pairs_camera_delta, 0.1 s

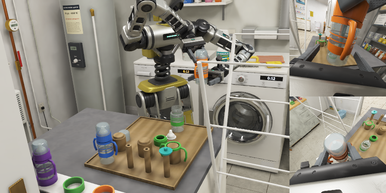R 263 -174 1405, 33 79 -51, -93 19 -31, 57. L 264 -75 1433, -71 31 -63, -70 -21 69, 110. Base. Camera 655, -8 -93 -36

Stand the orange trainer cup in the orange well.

R: position x=+0 y=+0 z=+0 grip=-10 | L: position x=+0 y=+0 z=+0 rotation rx=+0.1 ry=+0.0 rz=-0.1 | base forward=+0 left=+0 turn_left=+0.6
